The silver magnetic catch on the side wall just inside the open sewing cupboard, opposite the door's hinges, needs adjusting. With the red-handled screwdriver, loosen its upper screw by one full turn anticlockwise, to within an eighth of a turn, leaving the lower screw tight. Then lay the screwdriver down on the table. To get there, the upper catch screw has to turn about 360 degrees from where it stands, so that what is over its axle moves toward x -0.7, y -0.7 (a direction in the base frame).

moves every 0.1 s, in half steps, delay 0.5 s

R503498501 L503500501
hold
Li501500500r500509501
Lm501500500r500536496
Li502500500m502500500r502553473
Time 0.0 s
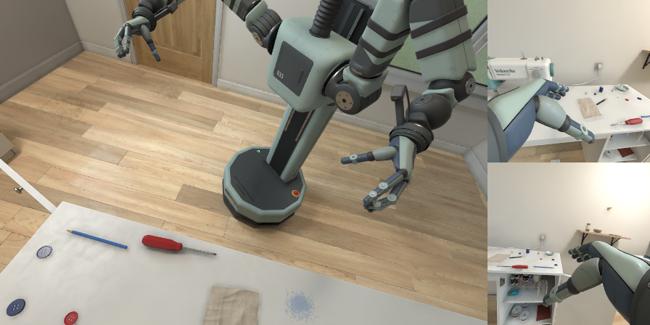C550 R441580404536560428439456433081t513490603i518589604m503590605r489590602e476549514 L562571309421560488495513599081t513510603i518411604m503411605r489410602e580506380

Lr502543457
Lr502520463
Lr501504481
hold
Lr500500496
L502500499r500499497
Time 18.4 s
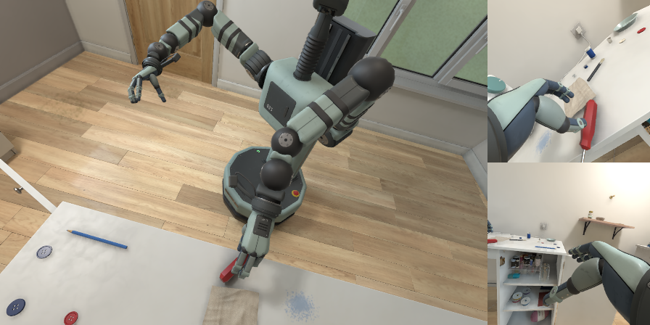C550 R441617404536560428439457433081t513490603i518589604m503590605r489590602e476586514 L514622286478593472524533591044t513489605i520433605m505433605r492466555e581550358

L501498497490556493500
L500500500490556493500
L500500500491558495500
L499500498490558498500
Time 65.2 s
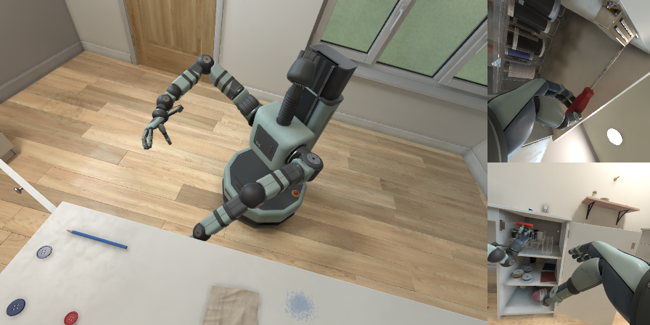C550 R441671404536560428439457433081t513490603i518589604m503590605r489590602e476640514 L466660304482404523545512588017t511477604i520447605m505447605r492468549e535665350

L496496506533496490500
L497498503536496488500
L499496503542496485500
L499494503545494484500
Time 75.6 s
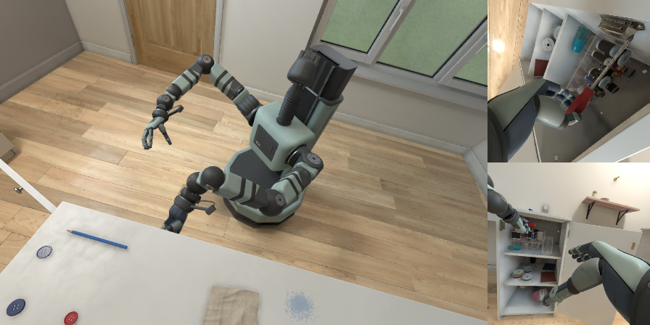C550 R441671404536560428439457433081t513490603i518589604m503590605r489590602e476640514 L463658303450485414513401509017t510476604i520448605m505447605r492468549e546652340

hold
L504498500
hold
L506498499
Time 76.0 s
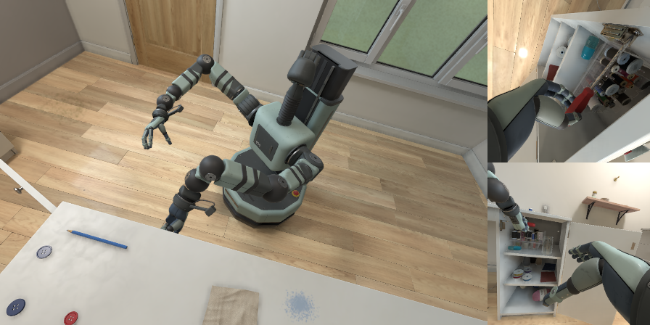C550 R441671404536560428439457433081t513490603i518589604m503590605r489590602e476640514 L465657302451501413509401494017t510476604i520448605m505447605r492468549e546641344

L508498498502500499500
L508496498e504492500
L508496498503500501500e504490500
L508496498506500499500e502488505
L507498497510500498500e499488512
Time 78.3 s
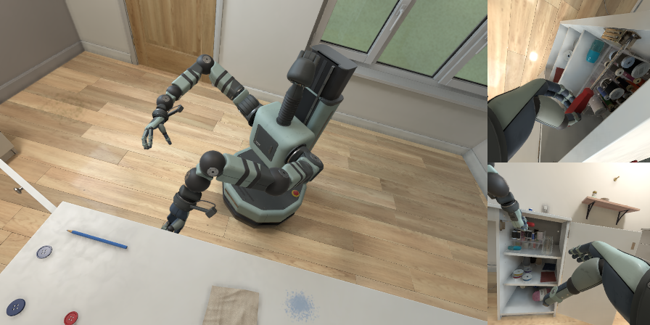C550 R441671404536560428439457433081t513490603i518589604m503590605r489590602e476640514 L465657303450509414507401485017t510476604i520448605m505447605r492468549e548636346

L506502495488498503500
L506500495489498501500
L507500497492500502500
hold
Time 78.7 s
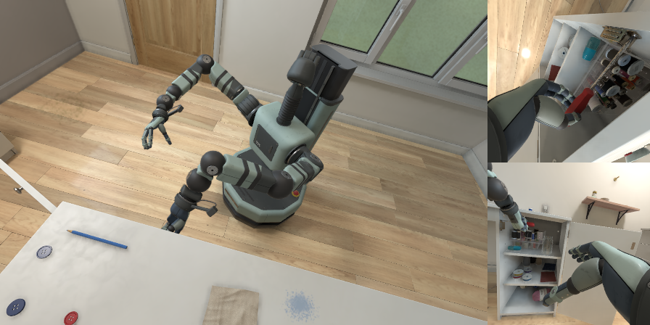C550 R441671404536560428439457433081t513490603i518589604m503590605r489590602e476640514 L465657303450501413509401494017t510476604i520448605m505447605r492468549e550636344

hold
L506498495
hold
hold
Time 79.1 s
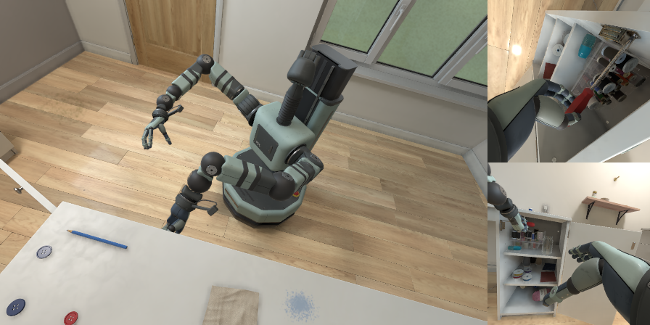C550 R441671404536560428439457433081t513490603i518589604m503590605r489590602e476640514 L465657303451493413511401502017t510476604i520448605m505447605r492468549e551636343

L507498497502498499500
L507498497505498498500
L507498497507498497500
L507498497510500498500
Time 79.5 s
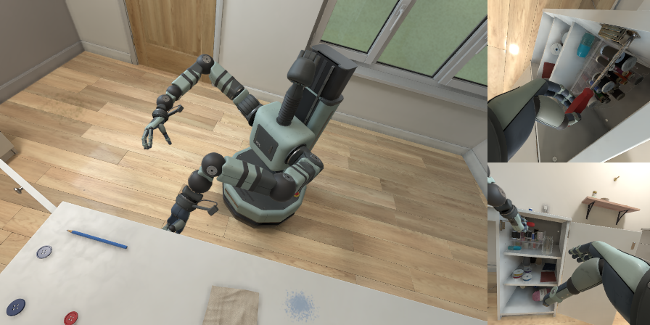C550 R441671404536560428439457433081t513490603i518589604m503590605r489590602e476640514 L465657302450492414512401502017t510476604i520448605m505447605r492468549e551636343

L507498497512500497500
L507498497514500496500
L508498498514500496500
L508496498512500497500
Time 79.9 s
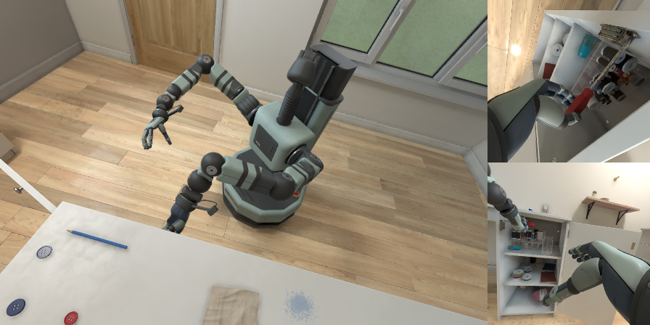C550 R441671404536560428439457433081t513490603i518589604m503590605r489590602e476640514 L465657302451495413511401499017t510476604i520448605m505447605r492468549e550636344

L508496498512500497500
L508496498511500495500e491488519
L508496498509498496500
L507494497505498498500
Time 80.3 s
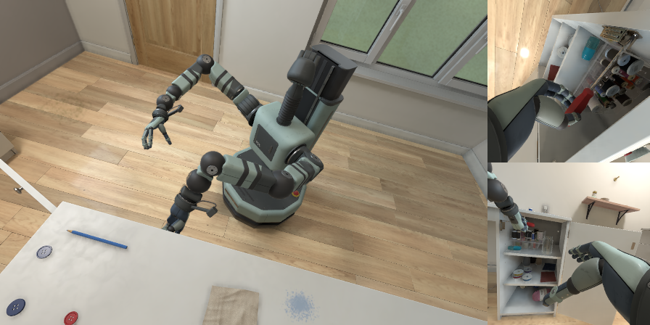C550 R441671404536560428439457433081t513490603i518589604m503590605r489590602e476640514 L465657302450504414508401490017t509476604i520448605m505447605r492468549e549635345

hold
L507498497502500499500
hold
hold
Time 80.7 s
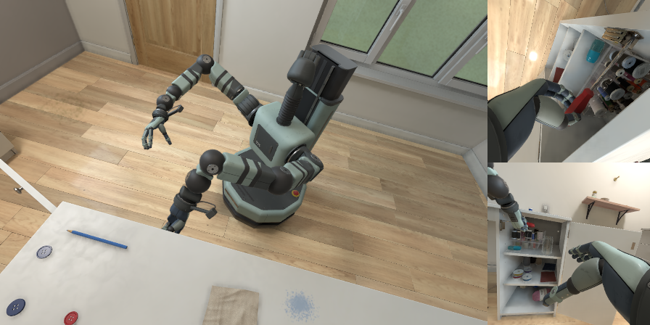C550 R441671404536560428439457433081t513490603i518589604m503590605r489590602e476640514 L466657303450512414506402483017t509476604i520448605m505447605r492468549e548633348

L507498497498498501500
L506498495496498502500
L505500496494498501500
L503500497490498502500
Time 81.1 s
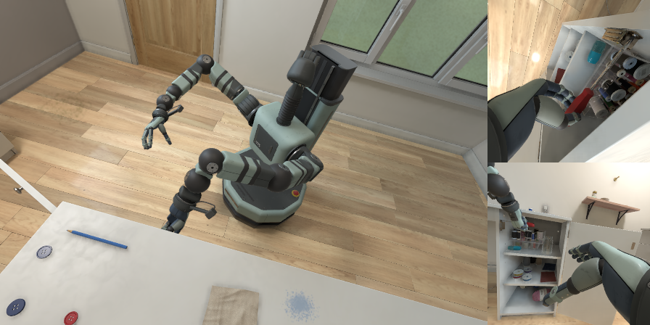C550 R441671404536560428439457433081t513490603i518589604m503590605r489590602e476640514 L465657303450514415505402481017t509476604i520448605m505447605r492468549e547633349

L501500497488498503500
L499500498490498502500
L500502500492498502500
hold
L502500499498500501500
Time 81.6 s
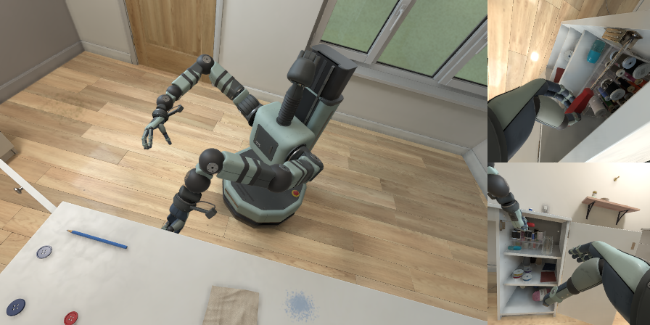C550 R441671404536560428439457433081t513490603i518589604m503590605r489590602e476640514 L465657303450511414506401484017t510476604i520448605m505447605r492468549e548633348

hold
hold
hold
hold
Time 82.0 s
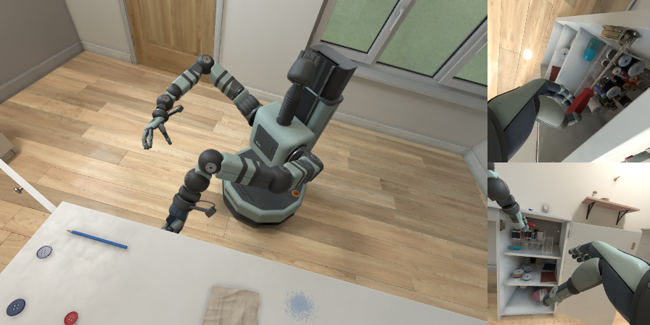C550 R441671404536560428439457433081t513490603i518589604m503590605r489590602e476640514 L465657302451504413508401490017t510476604i520448605m505447605r492468549e548634347

hold
L502498499
hold
L501500497501500502500
hold
L502500499
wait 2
L503498501502500499500
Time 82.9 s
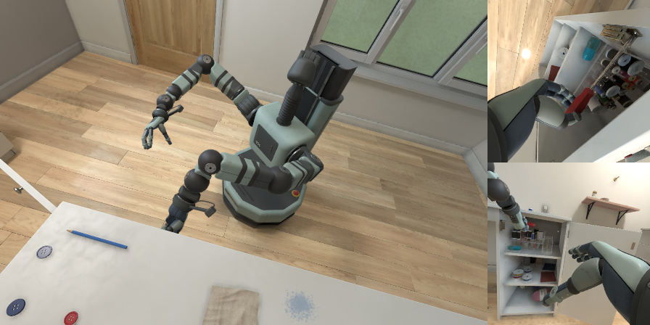C550 R441671404536560428439457433081t513490603i518589604m503590605r489590602e476640514 L465657302451504413508401491017t510476604i520448605m505447605r492468549e548634348

L503498501504500498500
hold
L506498499
L508498498503500501500
L508498498504500500500
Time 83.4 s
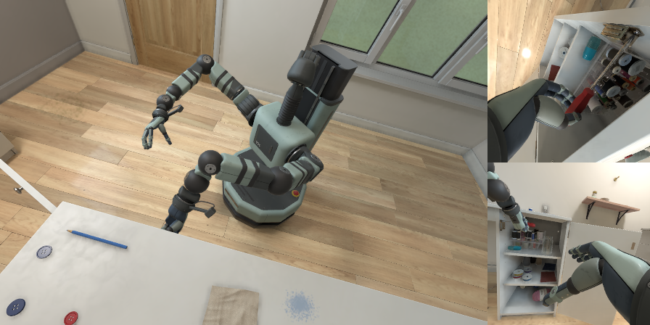C550 R441671404536560428439457433081t513490603i518589604m503590605r489590602e476640514 L465657302451505413508401490017t510476604i520448605m505447605r492468549e548634348

L506496499506500499500
L505496502508500498500
L505496502510502498500
L507496501510502498500
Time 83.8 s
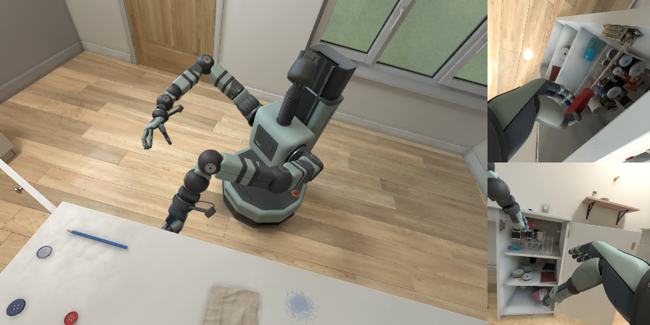C550 R441671404536560428439457433081t513490603i518589604m503590605r489590602e476640514 L465657302451506413508401488017t510476604i520448605m505447605r492468549e548634348

hold
L506498499502500499500
hold
hold
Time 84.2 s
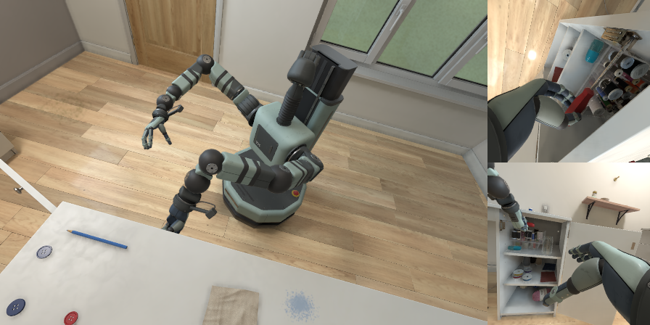C550 R441671404536560428439457433081t513490603i518589604m503590605r489590602e476640514 L466657302451512414506402483017t510476604i520448605m505447605r492468549e547633349

L504498498494498501500
L504500498488498503500
L505502496478498506500
L505504496471498509500
L505506496461498511500
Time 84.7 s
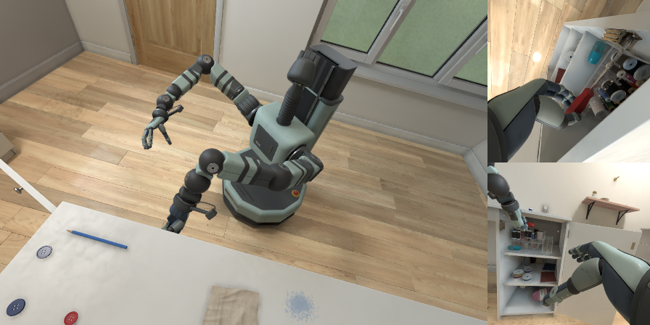C550 R441671404536560428439457433081t513490603i518589604m503590605r489590602e476640514 L466657302450515415506402480017t510476604i520448605m505447605r492468549e547633349

L505506498455498512500
L505508498453500513500
L505508498451500514500
L505508498451500514500
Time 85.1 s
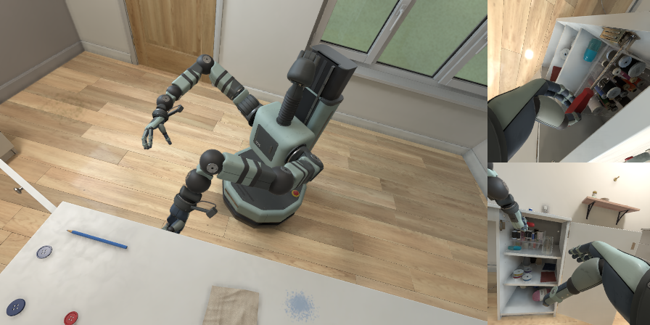C550 R441671404536560428439457433081t513490603i518589604m503590605r489590602e476640514 L466657302451501413509401494017t510476604i520448605m505447605r492468549e550634346

L504506498451500514500e498530486
L503506497451502514500e499538478
L503506497451502514500e503536479
L504506498451502514500e505524487
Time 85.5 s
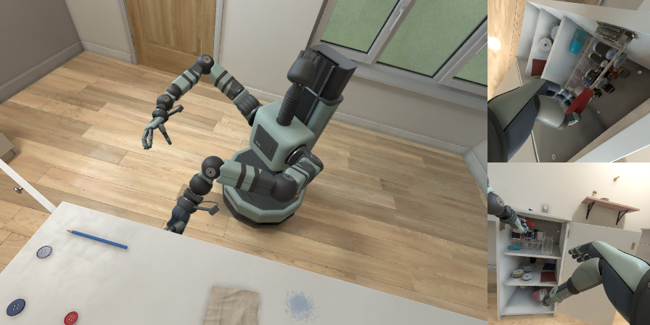C550 R441671404536560428439457433081t513490603i518589604m503590605r489590602e476640514 L466658302452469418518405525017t510476604i520448605m505447605r492468549e552637341

L504506500451504514500
L505506502454506514500e488494512
L505504502454506515500
L506504499456504514500
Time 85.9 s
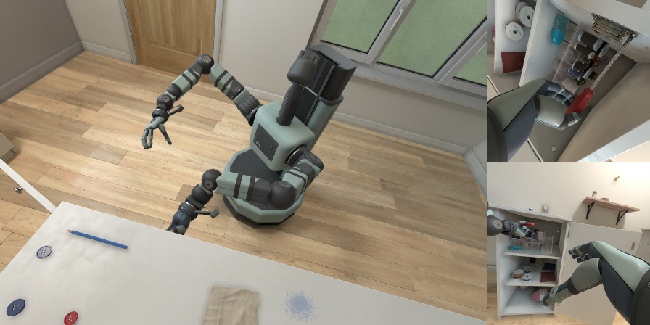C550 R441671404536560428439457433081t513490603i518589604m503590605r489590602e476640514 L466658302456440433527421554017t510476604i520448605m505447605r492468549e552643338

L506500499455506516500
L505500498455506516500e458524533
L504500498455506516500
L505500496455504516500
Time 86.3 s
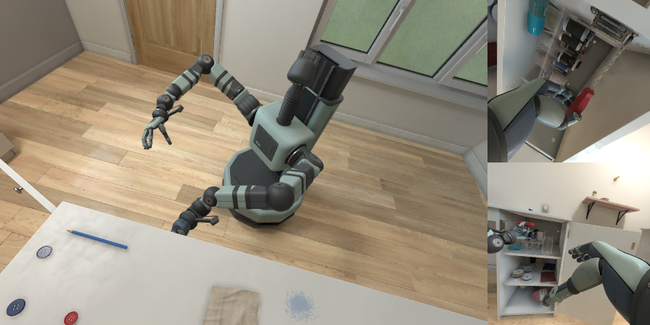C550 R441671404536560428439457433081t513490603i518589604m503590605r489590602e476640514 L466659303462418458536445575017t510476604i520448605m505447605r492468549e550643340

L504498498455504516500
L503498497458504515500
L503498497465502514500
L504498498475500512500
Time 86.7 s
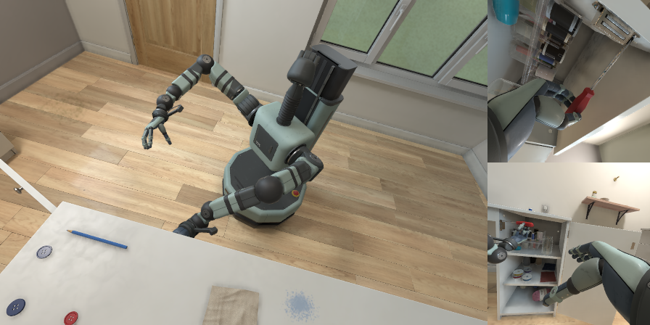C550 R441671404536560428439457433081t513490603i518589604m503590605r489590602e476640514 L466659303470405487543475587017t510476604i520448605m505447605r492468549e542647347

L504498500484500507500
L504496500491500504500
hold
hold
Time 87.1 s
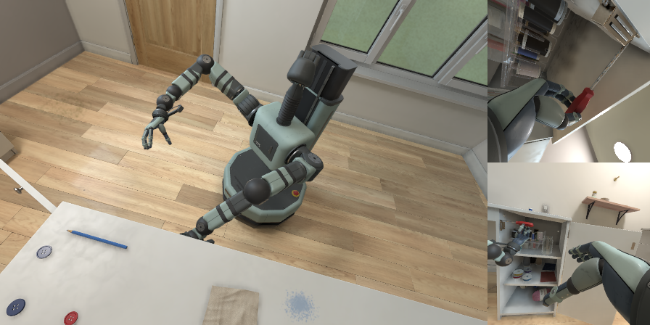C550 R441671404536560428439457433081t513490603i518589604m503590605r489590602e476640514 L466659304481403516547505588017t510476604i520448605m505447605r492468549e535660350

L503498501505500498500
L503498501511500495500
L501498502517498494500
L497498503523498492500
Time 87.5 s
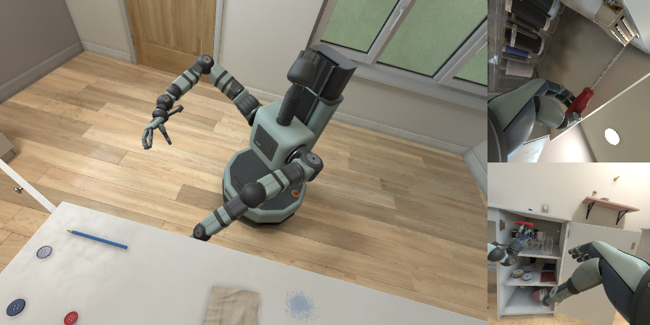C550 R441671404536560428439457433081t513490603i518589604m503590605r489590602e476640514 L467659304484404523547513587017t510476604i520448605m505447605r492468549e535665350

L496498506528498489500
L498496505531498490500
L497498503534496489500
L496498502538496487500
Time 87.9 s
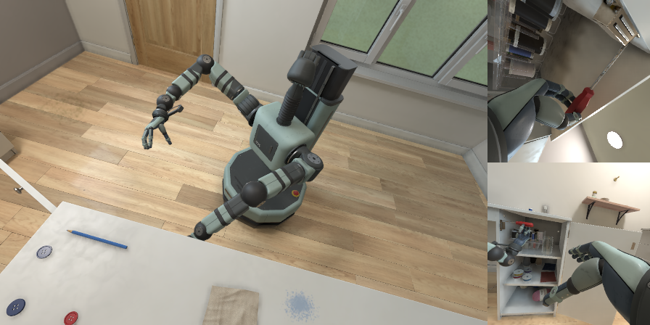C550 R441671404536560428439457433081t513490603i518589604m503590605r489590602e476640514 L466659304481403516547506588017t510476604i520448605m505447605r492468549e535661350

L498496501543494485500
L499494503550494484500e556476450
L499494503553494482500
L500492500553494482500e554522445
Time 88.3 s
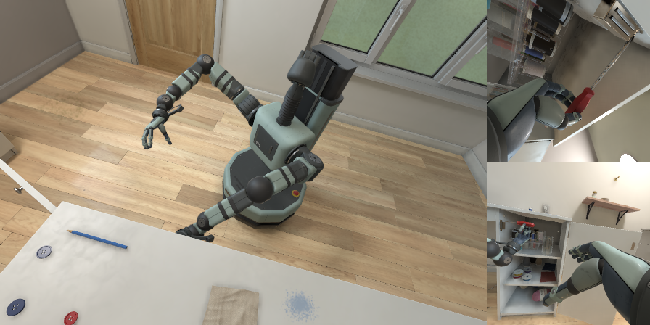C550 R441671404536560428439457433081t513490603i518589604m503590605r489590602e476640514 L465659304473404495544483588017t510476604i521448605m505447605r492468549e539651348

L500492500554494484500e535542457
L501488502553494487500e511548475
L501486502555496486500e491540495
L501486502559498484500e476528511
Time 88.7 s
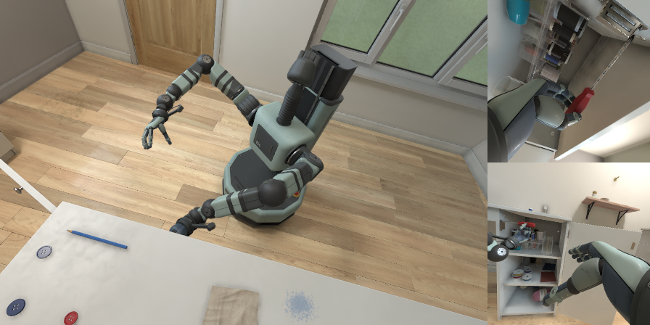C550 R441671404536560428439457433081t513490603i518589604m503590605r489590602e476640514 L464659303463415462537449578017t510476604i521448605m505447605r492468549e550646339

L503486503559498484500e467510524
L505488502561498483500
L505490502557500485500
L504492505553500487500e473450541
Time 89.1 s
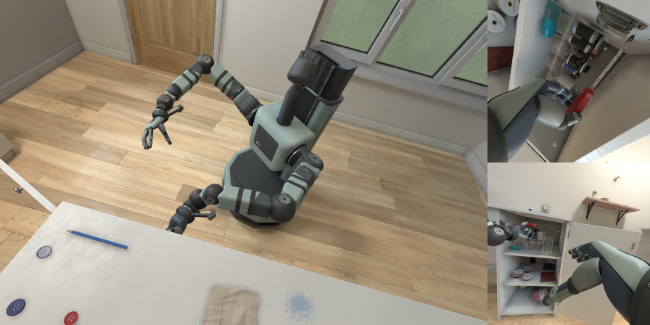C550 R441671404536560428439457433081t513490603i518589604m503590605r489590602e476640514 L463658302456441432526419553017t510476604i521448605m505447605r492468549e554654333

L505492502542500490500e487436539
L507492501527500492500e496442530
L510494498514500496500e500466515
L506496499506500499500
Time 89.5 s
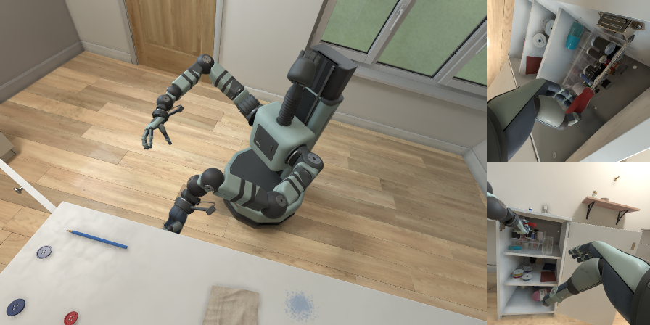C550 R441671404536560428439457433081t513490603i518589604m503590605r489590602e476640514 L464658302452480415515402514017t510476604i521448605m505447605r492468549e547653339

L504498498
hold
hold
L504500500498500501500
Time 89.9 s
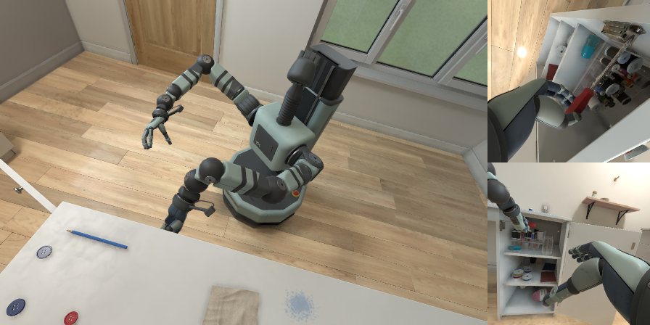C550 R441671404536560428439456433081t513490603i518589604m503590605r489590602e476640514 L464657302451502413509401493017t510476604i521448605m505447605r492468549e546642344

L504500500496500502500
L506500499
hold
L506498499
L506498499504500498500
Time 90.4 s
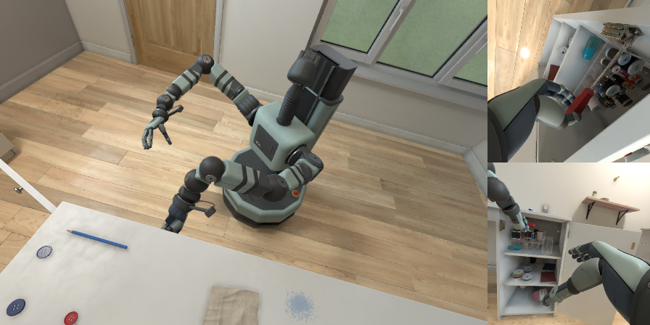C550 R441671404536560428439457433081t513490603i518589604m503590605r489590602e476640514 L464657302451503413509401492017t510476604i521448605m505447605r492468549e546642344

L508496498507498497500e499486512
L506496499508500498500e497478512
L506494499508500498500
L505496498508500498500
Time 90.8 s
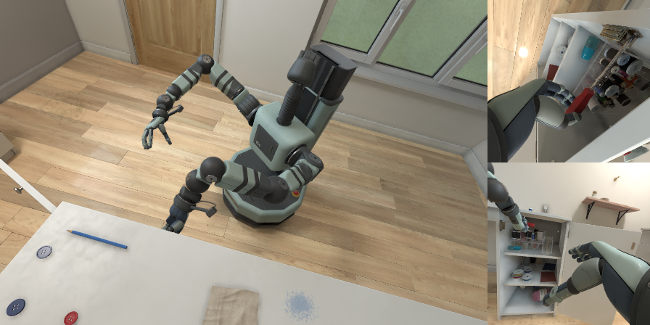C550 R441671404536560428439457433081t513490603i518589604m503590605r489590602e476640514 L465657302451501413510401493017t510476604i521448605m505447605r492468549e547642343

hold
hold
L506498499502500499500
hold
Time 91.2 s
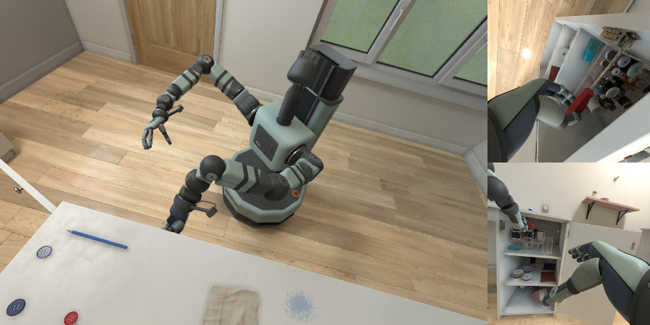C550 R441671405536560428439457433081t513490603i518589604m503590605r489590602e476640514 L466657302451506413508401489017t510476604i520448605m505447605r492468549e547639345

hold
L505500498496498500500
L505500498490498502500
L505502498483500506500e512508479
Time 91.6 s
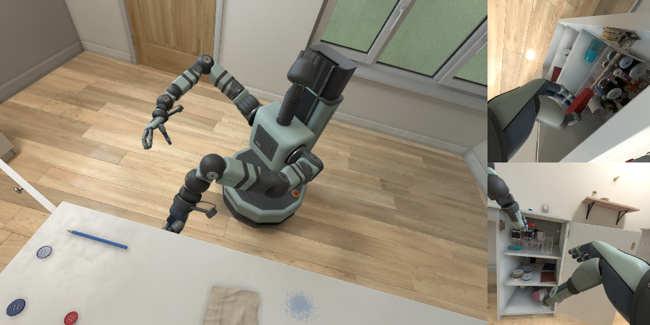C550 R441671404536560428439457433081t513490603i518589604m503590605r489590602e476640514 L466657302451509413507401486017t510476604i520448605m505447605r492468549e546638346

L505504498475500507500
L505504498467500509500e520510476
L505506498460500509500
L505506498459500512500
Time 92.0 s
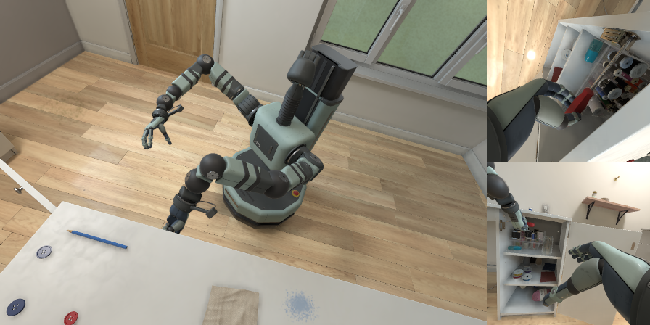C550 R441671404536560428439457433081t513490603i518589604m503590605r489590602e476640514 L466657302451508413507401487017t510476604i520448605m505447605r492468549e547639345

L505508498459500512500
L505506498457500513500e504528480
L505506496457500511500
L505506496457500511500e509530481
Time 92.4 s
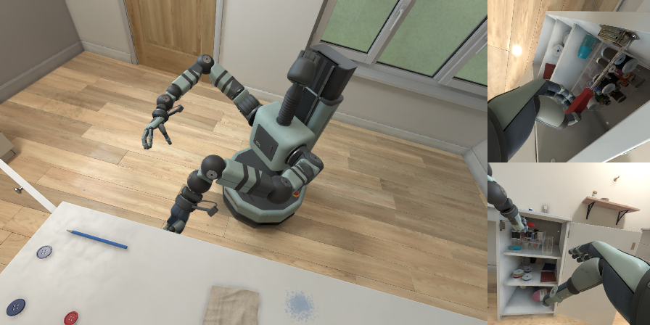C550 R441671404536560428439457433081t513490603i518589604m503590605r489590602e476640514 L466657302451488414513401506017t510476604i520448605m505447605r492468549e551641341

L505504498457500511500e511528482
L505506498459502512500
L504504500459502512500
L504502500457504513500
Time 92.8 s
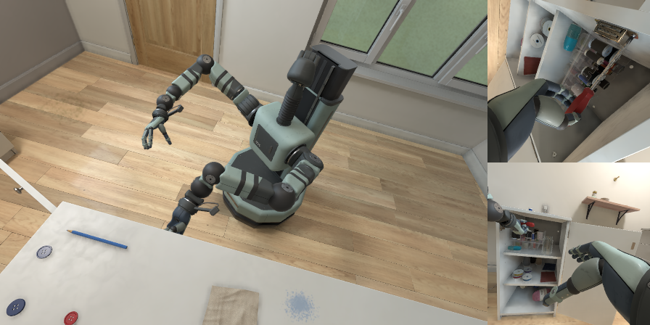C550 R441671404536560428439457433081t513490603i518589604m503590605r489590602e476640514 L466658302453460421521408534017t510476604i520448605m505447605r492468549e553645337

L504504500457504513500
L506504499457504513500
L506502499460504514500
L506500499464504512500
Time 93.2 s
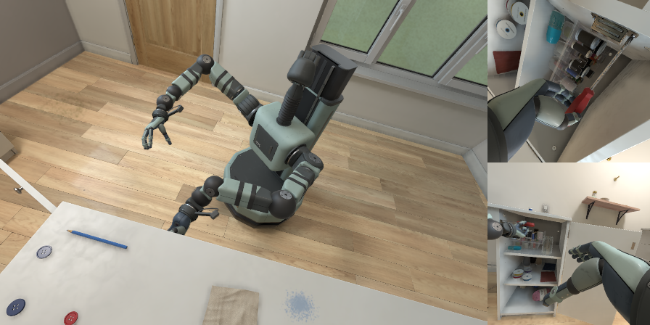C550 R441671404536560428439457433081t513490603i518589604m503590605r489590602e476640514 L466658302456438434527421556017t510476604i520448605m505447605r492468549e554648334

L504498500469504510500e472508521
L504498498477504508500
L504498500487502506500
L504498500493500503500
